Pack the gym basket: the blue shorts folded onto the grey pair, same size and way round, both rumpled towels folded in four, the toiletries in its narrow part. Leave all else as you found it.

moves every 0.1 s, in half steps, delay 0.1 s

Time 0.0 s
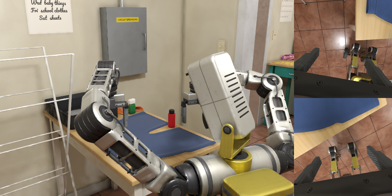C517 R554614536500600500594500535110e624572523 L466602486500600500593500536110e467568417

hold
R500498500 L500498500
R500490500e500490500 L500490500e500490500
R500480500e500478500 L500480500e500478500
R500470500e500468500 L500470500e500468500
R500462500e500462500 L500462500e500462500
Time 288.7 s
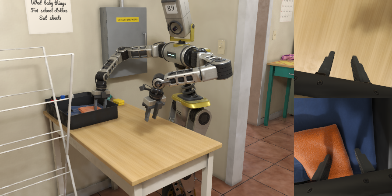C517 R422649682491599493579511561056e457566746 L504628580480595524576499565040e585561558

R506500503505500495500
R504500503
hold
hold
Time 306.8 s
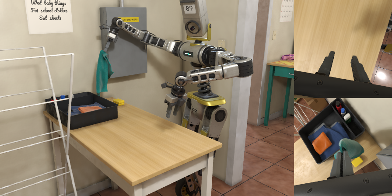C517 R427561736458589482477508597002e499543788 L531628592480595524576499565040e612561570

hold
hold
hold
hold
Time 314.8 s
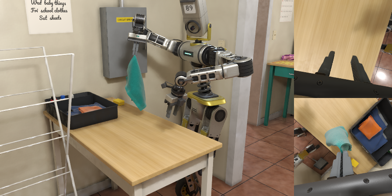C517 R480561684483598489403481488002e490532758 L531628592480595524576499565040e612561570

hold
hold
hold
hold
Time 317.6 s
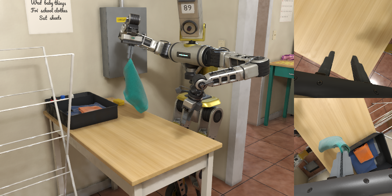C517 R473561645486598485409481464002e465532721 L545629569475595518557499582040e631561570

B526500499
L502498502 B510500500
hold
hold
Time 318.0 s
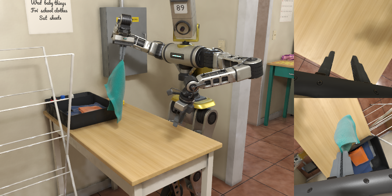C517 R465561639486598485409482464002e455532713 L537629563475595518557499582040e621561562

hold
hold
hold
hold
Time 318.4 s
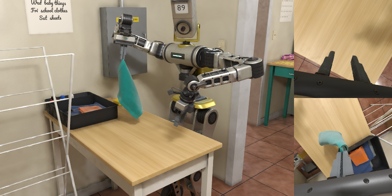C517 R465561640486598485409481464002e456532714 L537628563475595518557499582040e621561562

hold
hold
hold
hold
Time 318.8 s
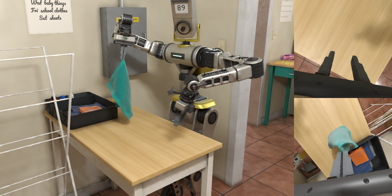C517 R465561640486598485409481464002e456532714 L537628563475595518557499582040e621561562

hold
hold
hold
hold
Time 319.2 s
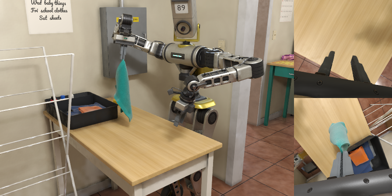C517 R465561640486598485409481464002e456532714 L537628563475595518557499582040e621561562

hold
hold
hold
hold
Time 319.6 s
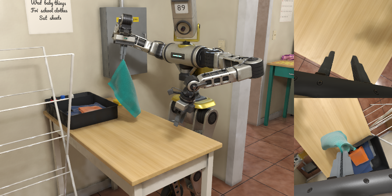C517 R465561640486598485409481464002e456532714 L537628563475595518557499582040e621561562

hold
hold
hold
hold
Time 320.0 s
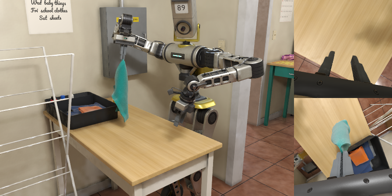C517 R465561640486598485409481464002e456532714 L537628563475595518557499582040e621561562

hold
hold
hold
hold
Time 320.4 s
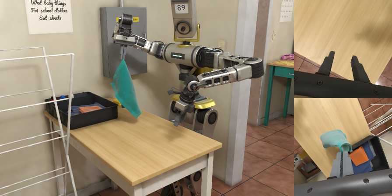C517 R465561640486598485409481464002e456532714 L537628563475595518557499582040e621561562

hold
hold
hold
hold
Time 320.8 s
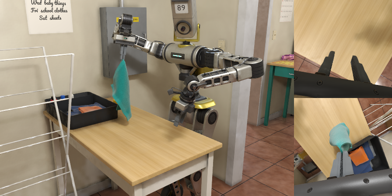C517 R465561640486598485409481464002e456532714 L537628563475595518557499582040e621561562

hold
hold
hold
hold
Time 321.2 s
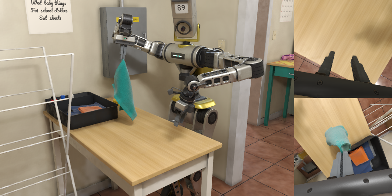C517 R465561640486598485409481464002e456532714 L537628563475595518557499582040e621561562

hold
hold
hold
hold
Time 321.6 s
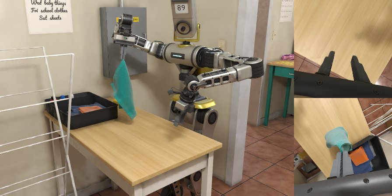C517 R465561640486598485409481464002e456532714 L537628563475595518557499582040e621561562

hold
hold
hold
hold
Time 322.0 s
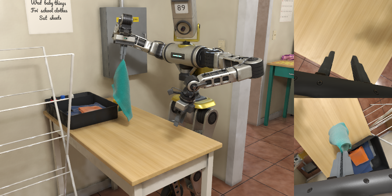C517 R465561640486598485409481464002e456532714 L537628563475595518557499582040e621561562

hold
hold
hold
hold
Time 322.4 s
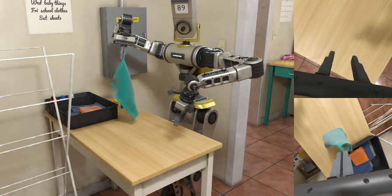C517 R465561640486598485409481464002e456532714 L537628563475595518557499582040e621561562

R500500500500498500500 L498500502500500500520
R500500500502486502500 L488494510502502502500
R500502502503472505500 L477490519505506505500
R499502504505468505500 L470488524507506507500
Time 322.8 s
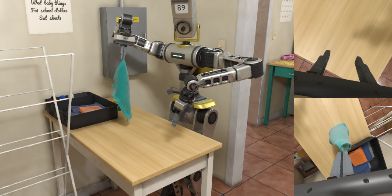C517 R465561640486598485410481460002e456532714 L536628564475595519558499582060e621561562

R500502502505468505500 L470488524505506507500
R500502502505468507500 L472486524505506507500
R500502502505466507500 L472486522505506507500
R500502502505466507500 L472488522507506507500
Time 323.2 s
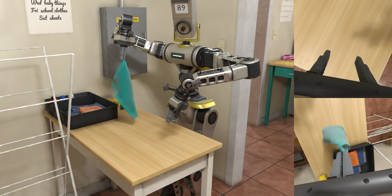C517 R465562640485598485426479437002e455533714 L529625570470592525562499578060e617561560

R500502502505468505500 L470488524507508507500
R500502502505468505500 L470488524505508507500
R498502502505468507500e501496504 L472486522505506507500
R500502502505468507500e505488509 L472486522505506507500
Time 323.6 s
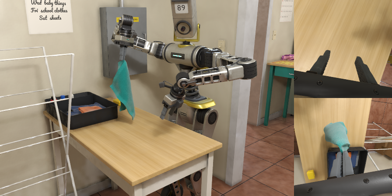C517 R465562641485598485442479421002e455535714 L523623574468590530566499575060e612561559

R502502502505466505500e504486511 L472488524505506507500
R500502502505466505500 L472488524507506507500
R497502504505468505500 L470488524507506507500
R497502504505468505500 L470488522505506507500
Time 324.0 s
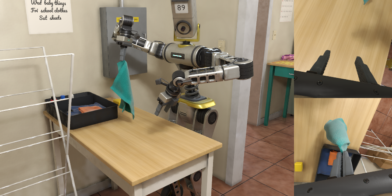C517 R465563641484598485467480407002e455532715 L516619580464586536570499572060e608561558

R500502502505468507500 L472486522505506507500
R500502502505468507500 L472486522505506507500
R500502502505468505500 L472486524505506507500e476496496
R500502502505466505500 L474484524507506507500e478494497
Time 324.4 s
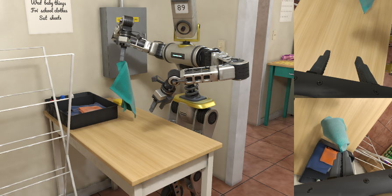C517 R465563642483597485489483402002e455534715 L511617584462583540573500569060e603562557

R500502502505466507500 L478482523507506505500
R500502502505466507500e501500506 L480480523507504505500
R500502502505464505500 L478478523507504505500
R499502504505464505500 L478480523507506505500
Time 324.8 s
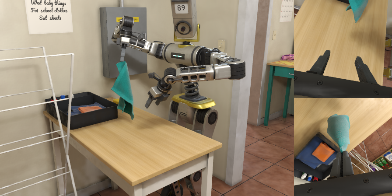C517 R464564642483597484518487402002e455534716 L505612590460579547576500565060e599561556

R499504504505466505500 L478482523507506505500
R500502502505466507500 L478480523507504505500
R500502502505466507500 L480480525507504505500
R499502504505466505500 L480480525507506505500
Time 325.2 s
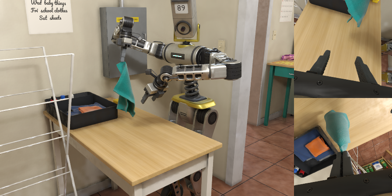C517 R464564643483597484540492409002e454536717 L501608594459575552578499563060e595561556

R499502504505464505500 L478480523507506505500
R500502502505464507500 L478480523507504505500
R500502502505466507500 L480480523507504505500
R500502502505466505500e499500506 L478480523505504507500e480494501
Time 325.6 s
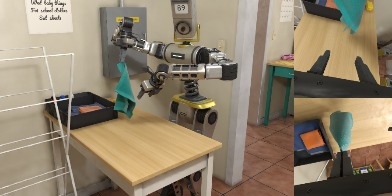C517 R464565644483597483566498425002e454537717 L496604600458570558581499559060e590562556

R499502504505466505500 L478480523505506507500
R499502504505464505500 L478478523507506505500
R500504502505464507500 L480480523507504505500
R500504502505466507500 L480480523507504505500
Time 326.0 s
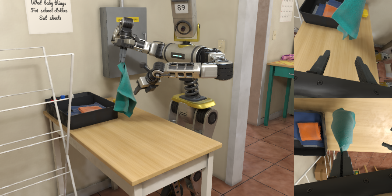C517 R464565644483597482581503442002e453538718 L491599605458566562583500556060e585562556

R500502502505468505500 L481480521507504505500
R500500502504480503500 L488488514
hold
hold
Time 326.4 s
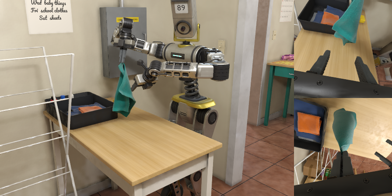C517 R464566645484597482592508461002e453539718 L487596609457562566584500554060e581562557

hold
hold
hold
hold
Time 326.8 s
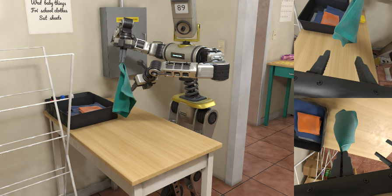C517 R464566645484597482592508461002e453539719 L488596609457562566584500554060e581562557

hold
hold
hold
hold
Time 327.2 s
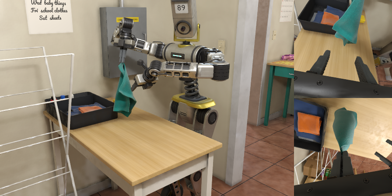C517 R464566645484597482592508461002e453539719 L488596609457562566584500554060e581562557

hold
hold
hold
hold
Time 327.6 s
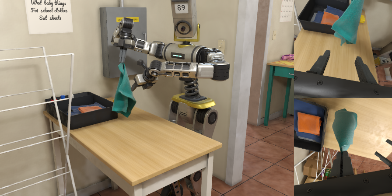C517 R464566645484597482592508461002e453539719 L488596609457562566584500554060e581562557

hold
hold
hold
hold
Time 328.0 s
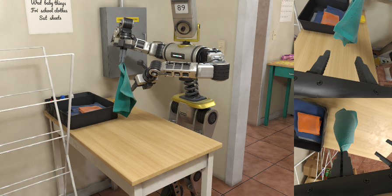C517 R464566645484597482592508461002e453539719 L488596609457562566584500554060e581562557

hold
hold
hold
hold
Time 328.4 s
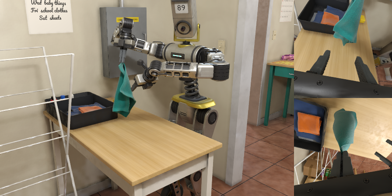C517 R464566645484597482592508461002e453539719 L488596609457562566584500554060e581562557

hold
hold
hold
hold
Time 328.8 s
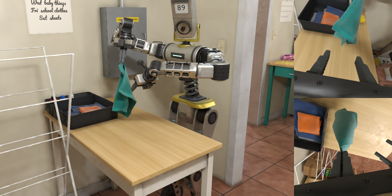C517 R464566645484597482592508461002e453539719 L488596609457562566584500554060e581562557

hold
hold
hold
hold
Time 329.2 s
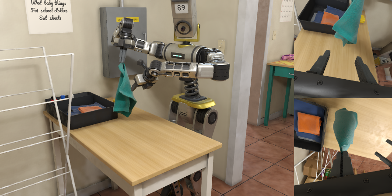C517 R464566645484597482592508461002e453539719 L488596609457562566584500554060e581562557

hold
hold
hold
hold
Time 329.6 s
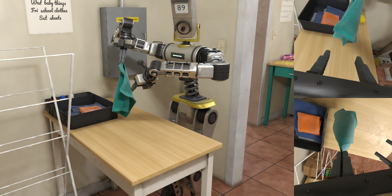C517 R464566645484597482592508461002e453539719 L488596609457562566584500554060e581562557

hold
hold
hold
hold
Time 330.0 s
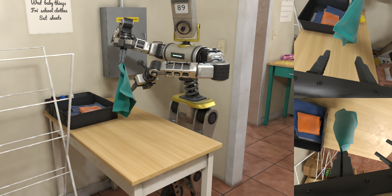C517 R464566645484597482592508461002e453539719 L488596609457562566584500554060e581562557

hold
hold
hold
hold
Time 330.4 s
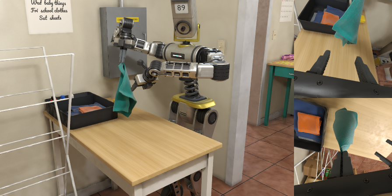C517 R464566645484597482592508461002e453539719 L488596609457562566584500554060e581562557

hold
hold
hold
hold
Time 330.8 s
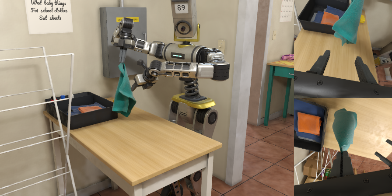C517 R464566645484597482592508461002e453539719 L488596609457562566584500554060e581562557

hold
hold
hold
hold
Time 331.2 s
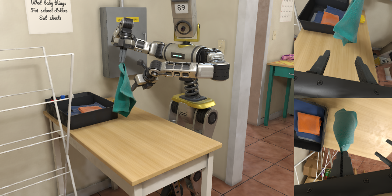C517 R464566645484597482592508461002e453539719 L488596609457562566584500554060e581562557

hold
hold
R503500505500494502500 L495500509500510500500
R507500507502490502500 L487500516500518500500
R507500507502488502500 L485500520500520500500
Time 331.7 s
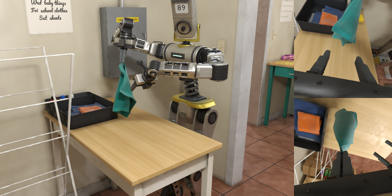C517 R465566645483597482592509463002e453539719 L487596610461562568587500550060e580563557

R507500507502488502500 L487500520498520500500
R509500507502488502500 L489498521498520500500
R507500507502488502500 L487498520500520500500e460496512
R507502507502488502500 L487500520500520500500
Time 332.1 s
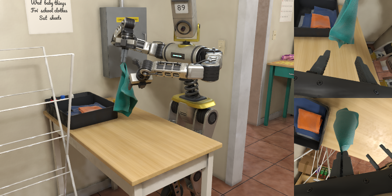C517 R466566647483597481595511470002e453539720 L484596614470562572593500538060e571564559

R507502507502488502500 L487498520498520500500
R507500507502488502500 L487498520498520500500
R507498509502488502500 L487498520498520500500
R507500509502488502500 L487500520500520500500
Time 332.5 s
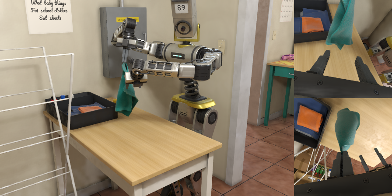C517 R468566648483597481597513480002e453540721 L481595619484563576598500521060e562563562

R507500507502490502500 L487500520500520500500
R507500505502490502500 L489500519498520500500
R507500507502488502500e503494507 L489500519498520500500
R507500507502488502500 L487500518498520500500
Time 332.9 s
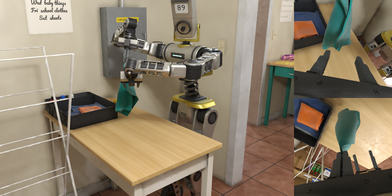C517 R469566650483597481598515488002e453540722 L478595623496564577600500505060e552564567

R507500507502490502500 L487500518500518500500
R503500505502492502500 L492498511500510500500
hold
hold
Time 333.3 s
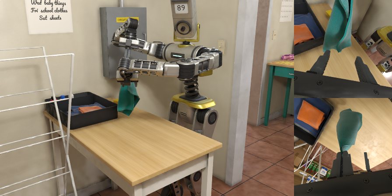C517 R470566651482597481598517495002e453539723 L476595626504564577600500495060e545564572

hold
hold
hold
hold
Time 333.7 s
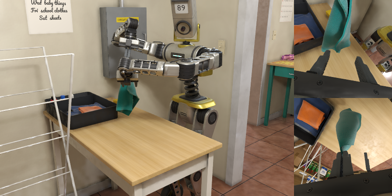C517 R470566651482597481598517495002e453539723 L476595626504564577600500495060e545564572

hold
hold
hold
hold
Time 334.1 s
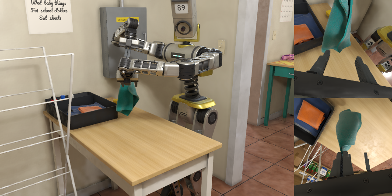C517 R470566651482597481598517495002e453539723 L476595626504564577600500495060e545564572

hold
hold
hold
hold
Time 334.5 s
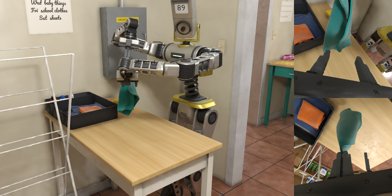C517 R470566651482597481598517495002e453539723 L476595626504564577600500495060e545564572

hold
hold
hold
hold
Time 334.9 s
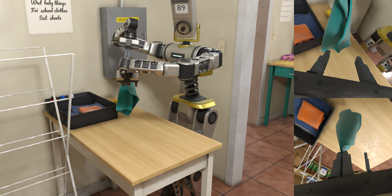C517 R470566651482597481598517495002e453539723 L476595626504564577600500495060e545564572

hold
hold
hold
hold
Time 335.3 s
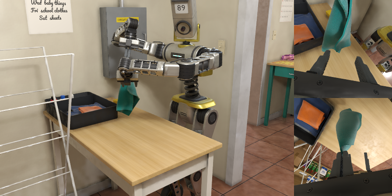C517 R470566651482597481598517495002e453539723 L476595626504564577600500495060e545564572

hold
hold
hold
hold
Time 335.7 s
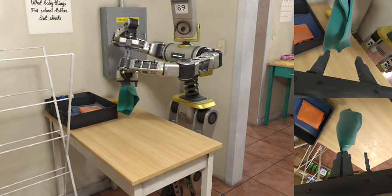C517 R470566651482597481598517495002e453539723 L476595626504564577600500495060e545564572

hold
hold
hold
hold
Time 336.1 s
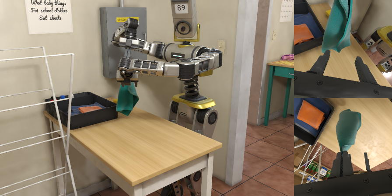C517 R470566651482597481598517495002e453539723 L476595626504564577600500495060e545564572

hold
hold
hold
hold
